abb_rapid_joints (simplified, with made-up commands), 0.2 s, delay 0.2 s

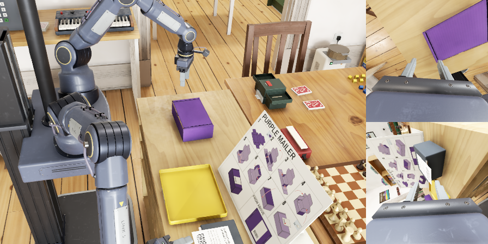R joints 65 50 -23 79 -105 -88 131, 343 -583 868, 82 42 -38, -42 0 -91, 41. L joints -33 49 -46 91 16 51 -40, 516 193 924, 0 0 -100, -48 -88 0, 56. Torso joints 536. Base. Camera 190 -1141 1764, 19 76 -62, 98 -21 3
T_ROB_R: MoveAbsJ [65.0,50.1,-22.8,79.0,-104.6,-87.7,130.6], v10, fine, tool0;
T_ROB_R: g_MoveTo 40.9;
T_ROB_L: MoveAbsJ [-32.8,49.1,-45.6,90.6,16.4,51.1,-40.0], v10, fine, tool0;
T_ROB_L: g_MoveTo 56.0;
Set_torso [536.0];
Set_base [0.0,0.0,0.0];

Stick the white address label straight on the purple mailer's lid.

T_ROB_R: MoveAbsJ [62.6,51.6,-21.8,78.8,-102.9,-84.9,130.8], v150, fine, tool0;
Set_base [0.1,0.0,0.0];
